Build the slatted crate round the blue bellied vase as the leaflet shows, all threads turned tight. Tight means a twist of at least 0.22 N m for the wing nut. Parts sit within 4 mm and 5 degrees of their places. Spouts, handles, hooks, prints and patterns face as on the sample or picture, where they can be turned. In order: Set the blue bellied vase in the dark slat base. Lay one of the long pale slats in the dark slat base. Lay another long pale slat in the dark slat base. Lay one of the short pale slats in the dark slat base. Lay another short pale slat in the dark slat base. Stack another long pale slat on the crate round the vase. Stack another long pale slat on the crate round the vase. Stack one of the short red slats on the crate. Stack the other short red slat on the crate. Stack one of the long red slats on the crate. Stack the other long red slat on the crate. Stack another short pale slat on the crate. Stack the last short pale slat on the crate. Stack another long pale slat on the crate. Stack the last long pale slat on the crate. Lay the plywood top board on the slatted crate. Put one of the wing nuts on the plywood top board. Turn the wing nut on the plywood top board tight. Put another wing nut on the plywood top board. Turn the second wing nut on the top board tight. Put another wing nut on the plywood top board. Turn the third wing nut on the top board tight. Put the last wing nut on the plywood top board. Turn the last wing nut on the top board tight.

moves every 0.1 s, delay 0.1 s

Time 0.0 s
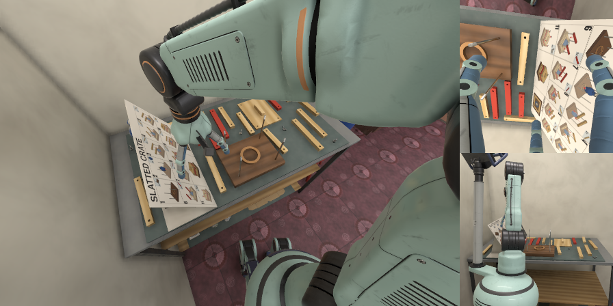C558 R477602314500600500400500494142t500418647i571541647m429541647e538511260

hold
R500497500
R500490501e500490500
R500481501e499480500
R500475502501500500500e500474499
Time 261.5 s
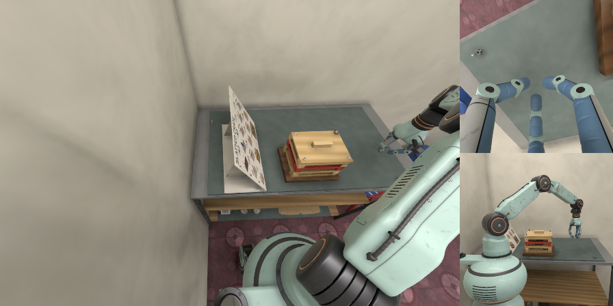C558 R669649347499600500432500574021t500481646i516509647m484509646e610549295

R546531481500485499500
R545531482500486499500
R543531483500488499500
R537529485500490499500
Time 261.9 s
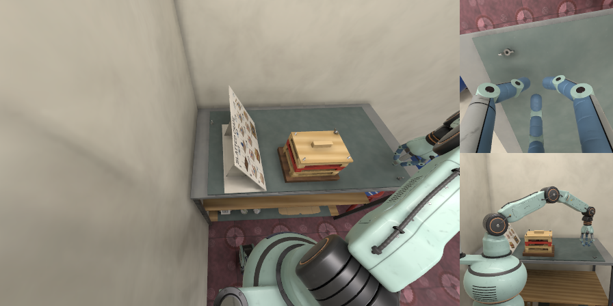C558 R690662338500600500417500556021t500481646i516509647m484509646e623567293

R528525489501493499500
R518519493501496500500
R509510496500498500500
R503504499
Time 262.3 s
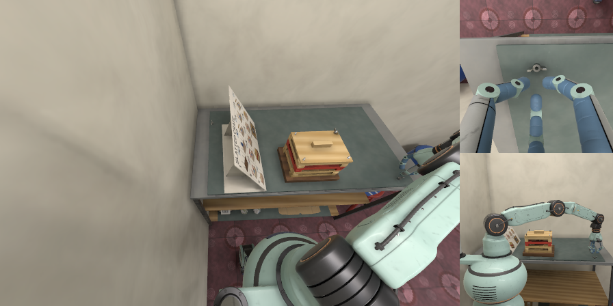C558 R702673333499600500411499546021t500481646i516509647m484509646e631587290

R500500501500500499500
hold
hold
R501499500500509500500
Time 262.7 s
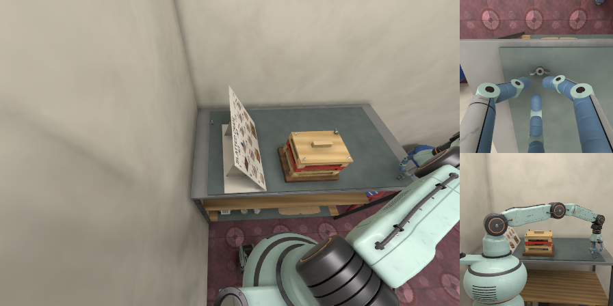C558 R703674333500600500411500546021t500481646i516509647m484509646e631588290

R502497499500519500500
R502497498500528500500
R502497497500535500500
R502498497500539500500
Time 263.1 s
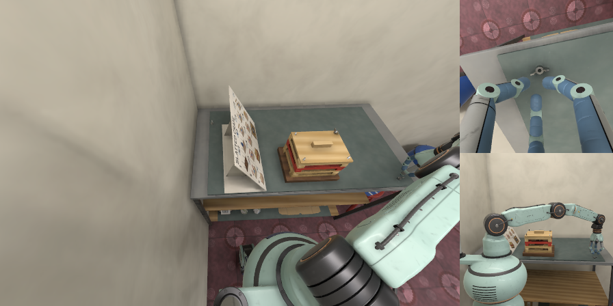C558 R704673332500600500426500567021t500481646i516509647m484509646e631588289

R503499497500541500500
R503500496500541500500
R503501496501540500500
R503502497501539500500
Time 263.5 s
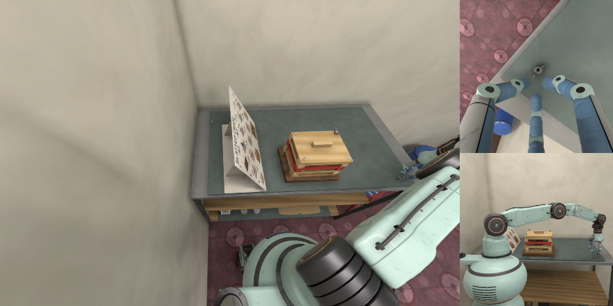C558 R705672331500600500477500597021t500481646i516509647m484509646e632588289

R502502497500536500500
R502503498500529500500
R501503499500520500500
R500502499500511500500
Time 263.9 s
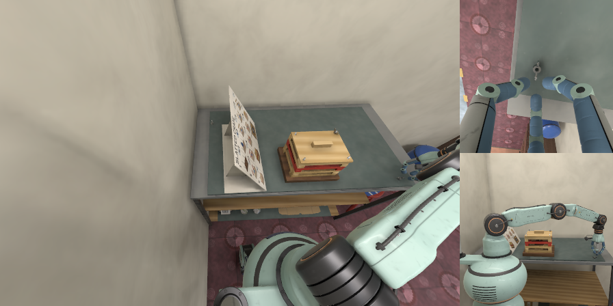C558 R706673330500600500530500596021t500481646i516509647m484509646e632589288

hold
hold
hold
R501507500500501501500
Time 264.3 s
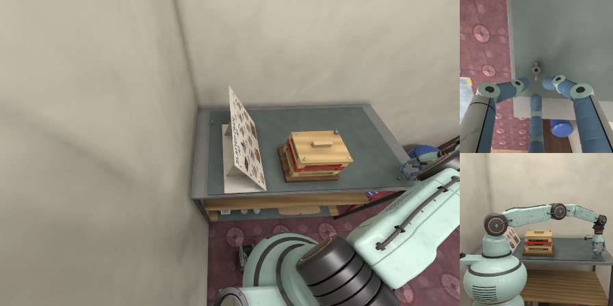C558 R706674330500600500539500592021t500481646i516509647m484509646e632589288

R501514500500502501500
R501517499500502500500
R501513500
R500507500
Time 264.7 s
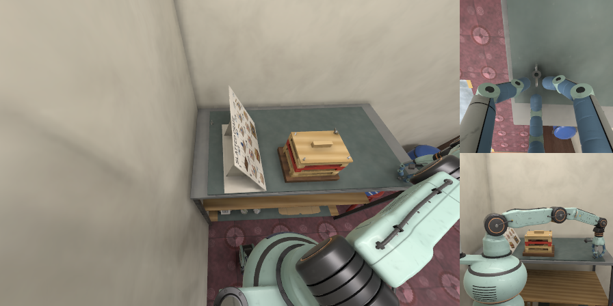C558 R706679329500600500541500591021t500481646i516509647m484509646e633594288

hold
hold
Rt500503500i497499500
Rt500506499i494497497
hold
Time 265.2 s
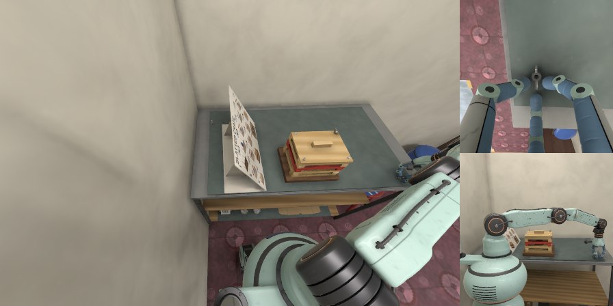C558 R706680329500600500541500591021t500482646i516509647m484509646e633596288

Rt500507498i494497497
Rt500507498i495497497
Rt500507498i495497497
Rt500506498i495497497
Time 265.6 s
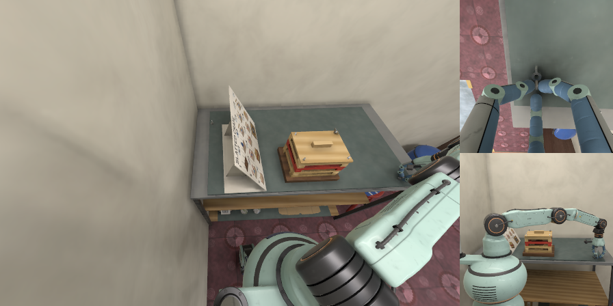C558 R706680329500600500541500591010t500490645i509506644m484509646e633596288

Rt500506498i495496497
Rt500507497
hold
Ri496495497
